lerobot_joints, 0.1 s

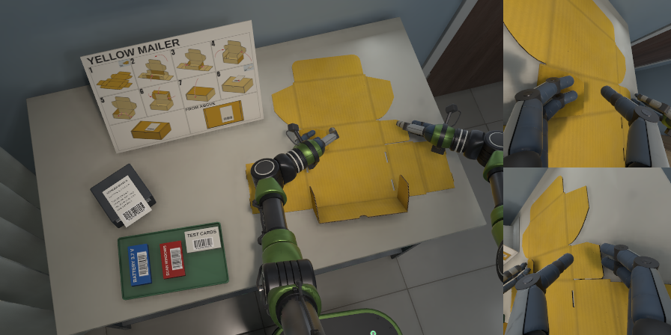R joints 17 21 49 84 -74 41, 674 -211 838, 60 40 -69, -4 -85 -53, 40, tips 0 -29 145, 12 28 147, -12 29 147. L joints -2 23 40 100 -65 31, 680 31 841, 61 -54 -59, -7 -77 63, 36, tips 0 29 145, 12 -27 146, -12 -21 145. Torso joints 705. Base. Camera 158 316 2144, 33 -6 -94, -14 -99 1
{"right_j1.pos": 17.1, "right_j2.pos": 20.7, "right_j3.pos": 48.9, "right_j4.pos": 84.0, "right_j5.pos": -74.5, "right_j6.pos": 41.1, "right_grip.pos": 32, "right_thumb_x.pos": 0.0, "right_thumb_y.pos": -28.8, "right_thumb_z.pos": 145.2, "right_index_x.pos": 11.5, "right_index_y.pos": 27.8, "right_index_z.pos": 146.8, "right_middle_x.pos": -11.5, "right_middle_y.pos": 28.7, "right_middle_z.pos": 146.9, "left_j1.pos": -1.9, "left_j2.pos": 22.7, "left_j3.pos": 40.4, "left_j4.pos": 100.4, "left_j5.pos": -65.1, "left_j6.pos": 31.0, "left_grip.pos": 29, "left_thumb_x.pos": 0.0, "left_thumb_y.pos": 29.0, "left_thumb_z.pos": 145.1, "left_index_x.pos": 11.5, "left_index_y.pos": -27.4, "left_index_z.pos": 146.5, "left_middle_x.pos": -11.5, "left_middle_y.pos": -21.3, "left_middle_z.pos": 144.8, "t1.pos": 705.2, "forward.pos": 0.0, "left.pos": 0.0, "turn_left.pos": 0.0}

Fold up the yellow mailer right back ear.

{"right_j1.pos": 17.0, "right_j2.pos": 21.1, "right_j3.pos": 48.4, "right_j4.pos": 83.8, "right_j5.pos": -74.4, "right_j6.pos": 41.0, "right_grip.pos": 32, "right_thumb_x.pos": 0.0, "right_thumb_y.pos": -29.3, "right_thumb_z.pos": 145.0, "right_index_x.pos": 11.5, "right_index_y.pos": 28.3, "right_index_z.pos": 146.1, "right_middle_x.pos": -11.5, "right_middle_y.pos": 28.3, "right_middle_z.pos": 146.8, "left_j1.pos": -2.0, "left_j2.pos": 23.5, "left_j3.pos": 38.1, "left_j4.pos": 101.2, "left_j5.pos": -65.4, "left_j6.pos": 29.7, "left_grip.pos": 38, "left_thumb_x.pos": 0.0, "left_thumb_y.pos": 29.0, "left_thumb_z.pos": 144.9, "left_index_x.pos": 11.5, "left_index_y.pos": -26.9, "left_index_z.pos": 146.5, "left_middle_x.pos": -11.5, "left_middle_y.pos": -45.5, "left_middle_z.pos": 148.3, "t1.pos": 704.6, "forward.pos": 0.0, "left.pos": 0.0, "turn_left.pos": 0.0}
